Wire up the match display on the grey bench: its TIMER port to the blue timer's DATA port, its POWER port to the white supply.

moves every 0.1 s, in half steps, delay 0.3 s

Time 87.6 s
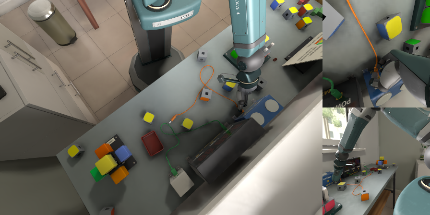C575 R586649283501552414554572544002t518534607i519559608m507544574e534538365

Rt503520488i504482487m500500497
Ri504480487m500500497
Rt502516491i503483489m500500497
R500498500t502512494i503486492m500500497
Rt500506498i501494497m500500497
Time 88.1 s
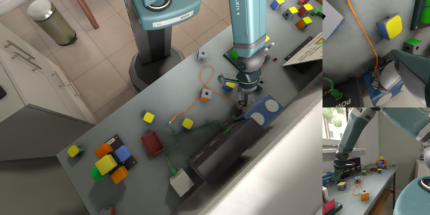C575 R586649283501552414554572544000t518536605i519557607m507544571e534538364

Rt500508496i502492495m500500497
Rt500510495i502491494m500500497
Rt501512493i503489492m500500497
R506494498t501514491i503487490
R507494493t502516490i504486488m500501498
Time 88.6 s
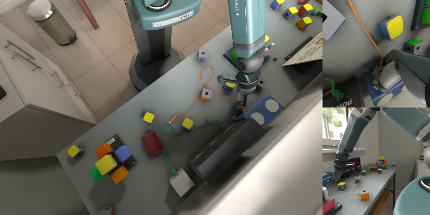C575 R585649283501552414554572544000t519540604i519551606m507544566e534538364

R509492491
R511492489t502519488i504483487
R513492491
R513494493
R511494491t502520487i504482485
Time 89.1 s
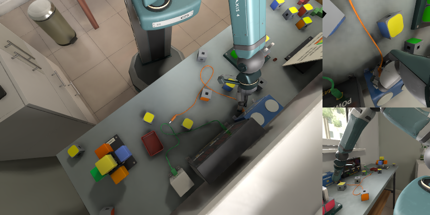C575 R586649282501552415554572544000t519540604i519550606m507545563e534539364

R511492487
R511490489t502521487i504482485
R509490493
Rt502521486
R509492493i504481484
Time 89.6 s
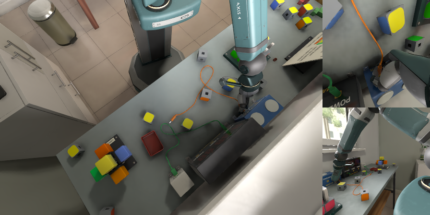C575 R587649280501552415554572544000t519540605i520550607m507545563e535540363

hold
hold
hold
R504494498t502519487i504484485m500500501
R500498500500502500500t500507496i501496493m500499505
R500500500t499494500i499511499m500501507
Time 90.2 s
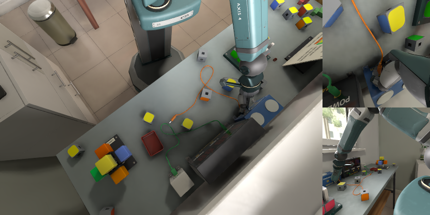C575 R588649280501552415554572544000t519540606i520549608m507545563e535540363

R500498502t499488502i498516500m500499509
R495496512500500500500t498486503
R484494519t498494501i499504501
R478496522t499501499m499500502
R482498522t500504499i500497500
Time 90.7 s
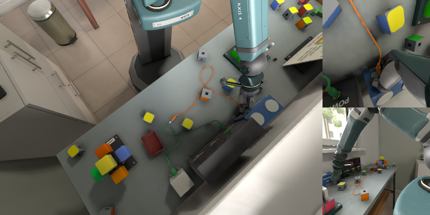C575 R588649281501552414554572544005t519532607i518561607m507544571e535540363

R489498515m500500501
Ri500499500
R500500500t500501500
hold
R502500502t500504500i501495500
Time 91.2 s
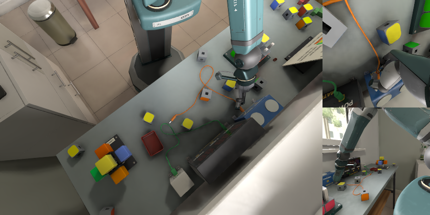C575 R584649286501552414554572544006t517532607i518562608m506544574e533537366

R504500502
R504500504i500495500
Rt500502500i500495500
Rt500497500i500495500
Rt500499499i500498499
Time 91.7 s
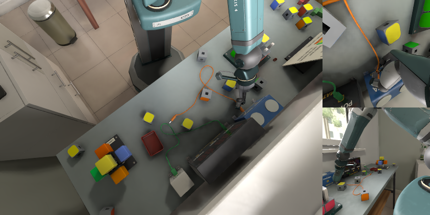C575 R584649286501552415554572544001t518535607i519558608m507544574e533537366

R500500498t501505496i501495496m500500498
R498498496t501511494i502493494m500500497
R498498496i502492494m500500497
R501498494t501509496i502491496m500500497
R505498494t500506498i500494498m500500497
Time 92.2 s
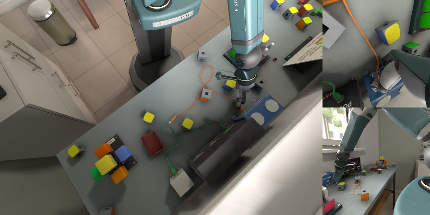C575 R584649286501552415554572544000t518536605i519553607m507544573e533537366

R507496491t500504499i500496499m500500497
R509496487t500506497i501495498m500500497
R511496485t500507496i501494497m500500497
R515498483t501509495i502493496m500500497
R514498481t501510494i501491495m500500497
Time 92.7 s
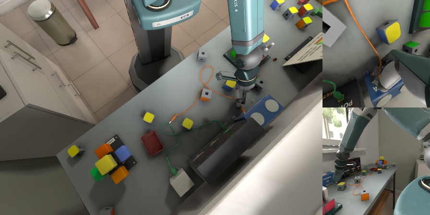C575 R584649285500552415554572544000t518540604i520550605m507544568e533537366

R512498479t501511494
R514494477t501512494i502490495m500501498
R514492477
R513494483t501513493i502489494
R508494495t501515492i502488492
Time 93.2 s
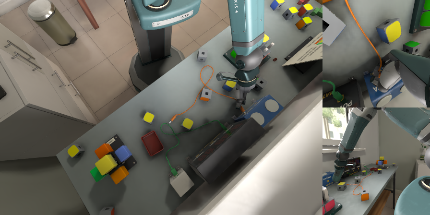C575 R585649285501552415554572544000t519539604i520550605m507544564e533538365

hold
hold
Rt501516491i502487491
hold
Rt501515491
R504496498t500510494i501494494m500500502
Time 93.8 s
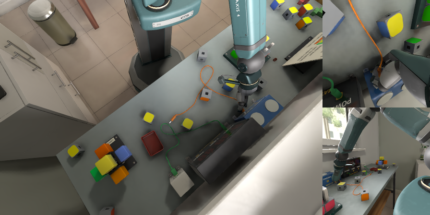C575 R586649282500552415554572544000t519540606i520549607m507545563e534539364

R500500500t499499499i499506499m500499506
Rt499490501i498515501m500497509
Rt499489502i498516501m500499508
Rt499489502i498513501m499500506
R498498500t499495500i499504500
R495498506t500499499
R491496515
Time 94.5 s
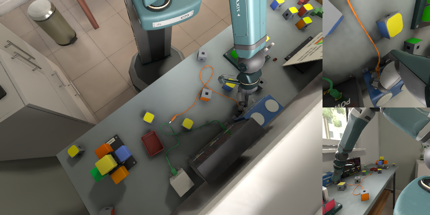C575 R587649283501552414554572544005t518532607i518561608m507542571e534539364

R489496517t500501499i500499500
R489498517
R495498510500498500500
hold
R500500500500500500500
